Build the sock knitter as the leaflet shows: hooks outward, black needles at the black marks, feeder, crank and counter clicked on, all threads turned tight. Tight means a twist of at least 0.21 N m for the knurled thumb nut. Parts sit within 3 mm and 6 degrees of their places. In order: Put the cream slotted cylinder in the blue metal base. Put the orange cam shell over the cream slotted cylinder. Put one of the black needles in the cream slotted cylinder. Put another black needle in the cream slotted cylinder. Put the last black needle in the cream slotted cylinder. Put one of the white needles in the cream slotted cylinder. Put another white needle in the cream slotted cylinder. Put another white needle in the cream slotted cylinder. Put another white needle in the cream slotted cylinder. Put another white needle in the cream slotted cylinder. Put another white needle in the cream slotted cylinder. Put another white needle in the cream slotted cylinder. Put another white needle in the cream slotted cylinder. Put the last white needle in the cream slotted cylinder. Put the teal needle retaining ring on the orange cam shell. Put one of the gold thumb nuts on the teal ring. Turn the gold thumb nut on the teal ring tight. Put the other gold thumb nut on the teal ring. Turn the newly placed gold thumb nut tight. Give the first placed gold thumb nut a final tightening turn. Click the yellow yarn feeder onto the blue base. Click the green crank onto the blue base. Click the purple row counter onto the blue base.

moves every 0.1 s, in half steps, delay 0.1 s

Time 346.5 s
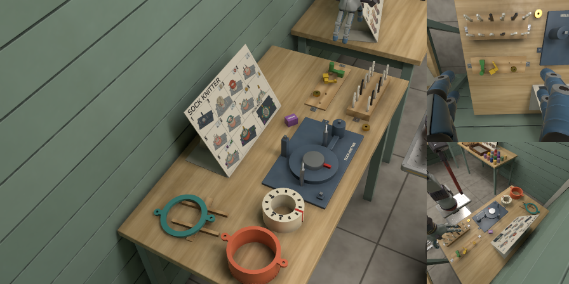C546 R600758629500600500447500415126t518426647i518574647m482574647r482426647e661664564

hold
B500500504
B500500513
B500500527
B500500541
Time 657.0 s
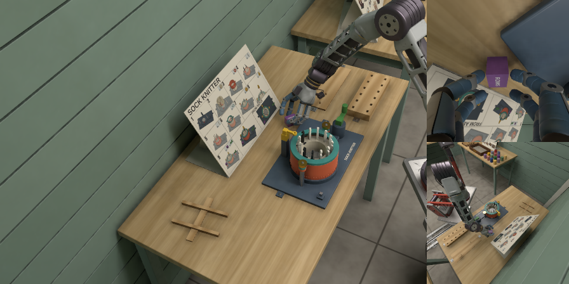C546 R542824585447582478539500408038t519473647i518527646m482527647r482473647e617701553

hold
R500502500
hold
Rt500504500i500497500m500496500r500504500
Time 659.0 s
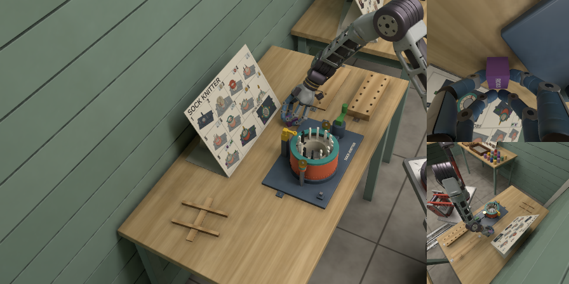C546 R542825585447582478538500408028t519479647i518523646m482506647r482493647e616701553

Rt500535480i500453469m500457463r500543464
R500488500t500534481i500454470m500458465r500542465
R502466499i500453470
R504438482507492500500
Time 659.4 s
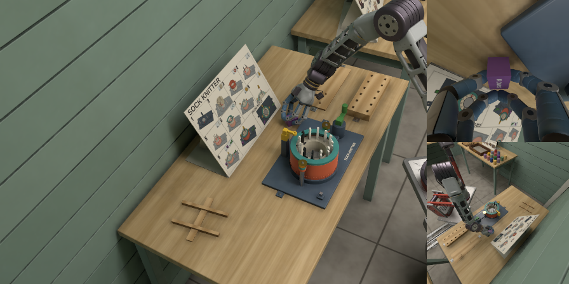C546 R542823585447582478538500408023t519482646i518521646m482504645r482495645e617701553

R508416458519478498500
R509410440530462497500
R512420433542450496500
R510436434546442495500
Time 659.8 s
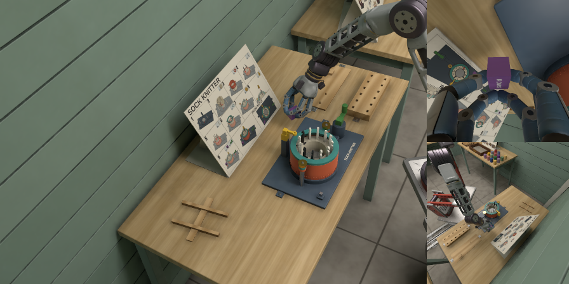C546 R544807577451585482555513417023t519482646i518521646m482504645r482495645e623691542

R511448439545436493500
R509458443543434490500
R509460443542434488500
R508462441540434487500
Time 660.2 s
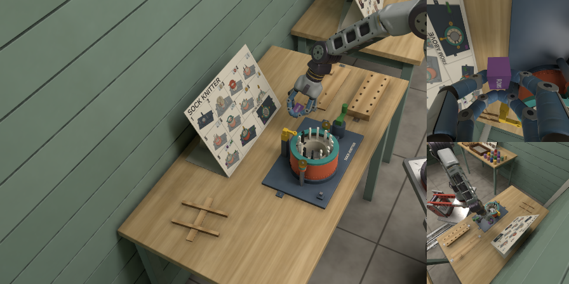C546 R546797564462592491585531456023t519482646i518521646m482504645r482495645e630683526

R511462442537434486500
R509464440536434485500
R509466440534432482500
R510470437531430479500
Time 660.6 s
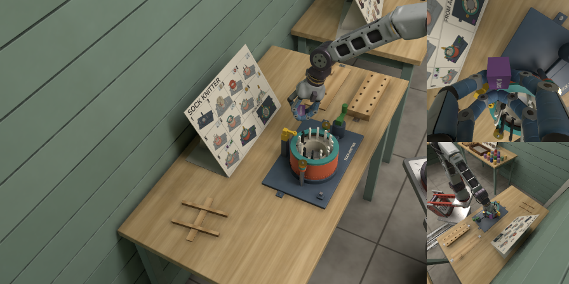C546 R548790553473596502596527508023t519482646i518521646m482504645r482495645e636679516

R511472436529432478500
R511474436527432477500
R510478434526430475500
R510480434522430473500
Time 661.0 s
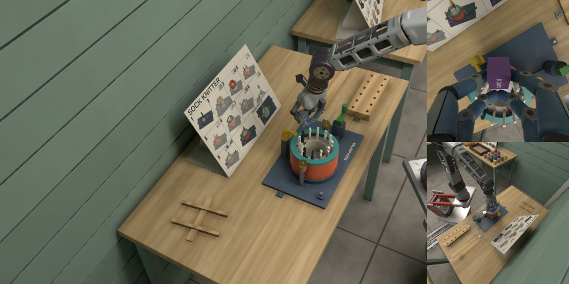C546 R551784540485598512582506556023t519482646i518521646m482504645r482495645e639677508

R512482433520430470500
R512488433519432468500
R511492432516432468500
R511498432513432465500
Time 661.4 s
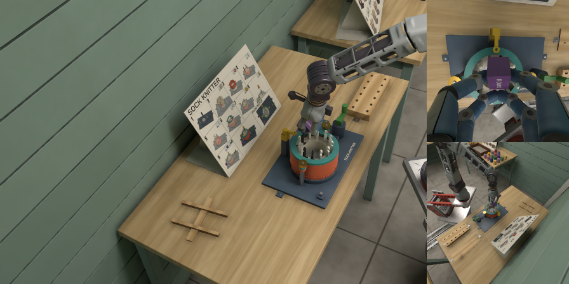C546 R554781525498597524539479590023t519482646i518521646m482504645r482495645e639676502

R511502432512432463500
R511510432509432463500
R512516433507434460500
R511526436506436458500
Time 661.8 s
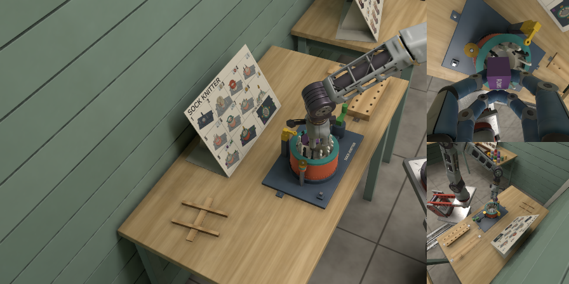C546 R557782511510594533486468594023t519482646i518521646m482504645r482495645e633678497

R511536442503436458500
R508546448500436454500
R508558454499438453500
R506576458498440454500
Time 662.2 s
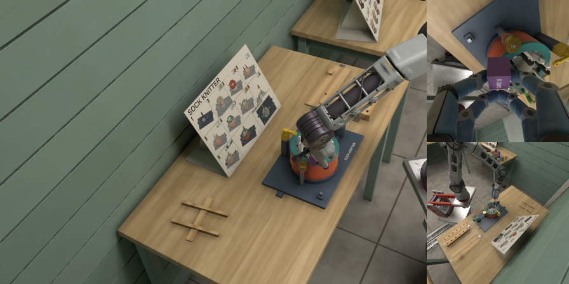C546 R559789502520589541443476579023t519482646i518521646m482504645r482495645e625681493

R506596465496446455500
R503600475495458464500
R502586486496476478500
R501556494498490491500
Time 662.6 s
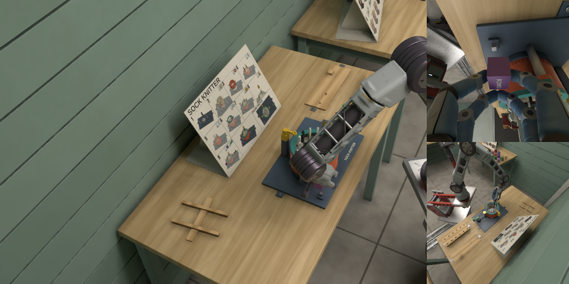C546 R561808495529582548416498554023t519482646i518521646m482504645r482495645e609690485

R500526500
hold
R500500500498500501500
R500500500
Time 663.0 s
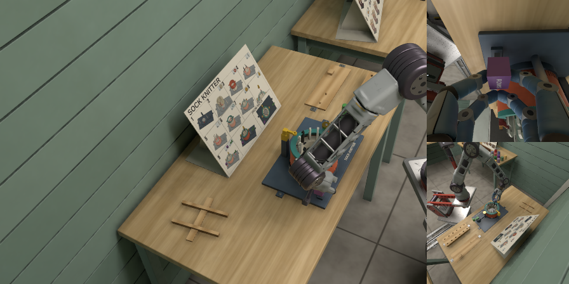C546 R561813495530582549415500552023t519482646i518521646m482504645r482495645e604693483

R500500500
R500504500
R502508499501498502500
R504512499
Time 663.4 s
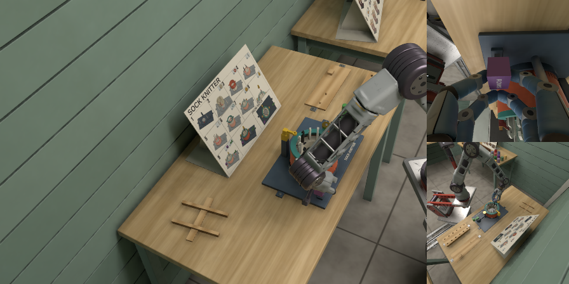C546 R561814495530582548415500552023t519482646i518521646m482504645r482495645e604693483

R504510499501498502500
R500512500
R500512500
R500512500
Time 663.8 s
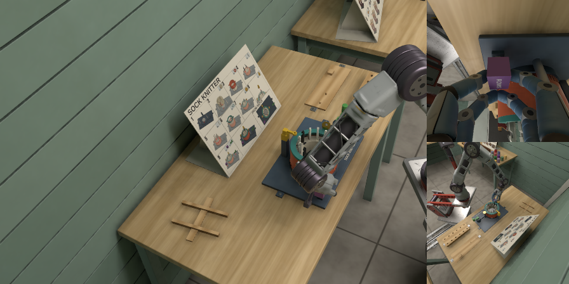C546 R561816495528582549414499551023t519482646i518521646m482504645r482495645e604694482

R500510500
R500512500
R500512500
R500512500
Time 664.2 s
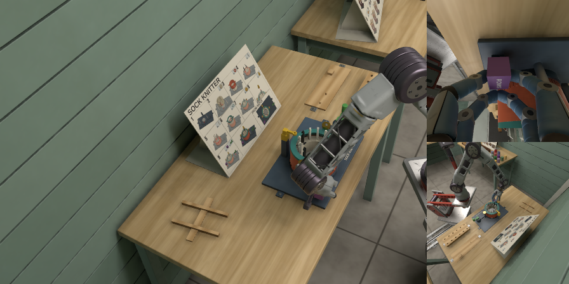C546 R561818495528582550414499551023t519482646i518521646m482504645r482495645e602695482

R500512500
R500512500
R500514500t500532482i500453469
R500518500
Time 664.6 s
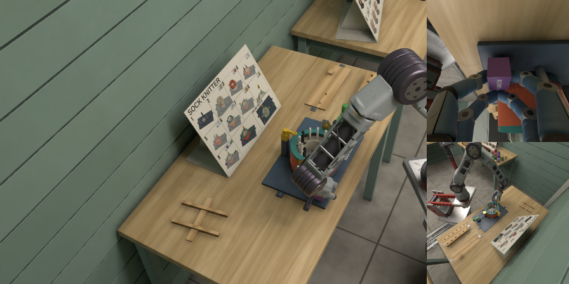C546 R561820495528582549414499551023t518483645i518521646m482504645r482495645e601696482

R500520500i500454471
R500514500
R500500500
hold
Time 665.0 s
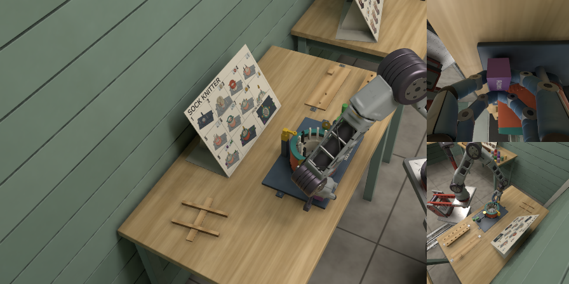C546 R561820495528582549414499551023t518482645i518521645m482504645r482495645e601696482

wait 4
R499500498
R499496498
hold
hold
R500500500
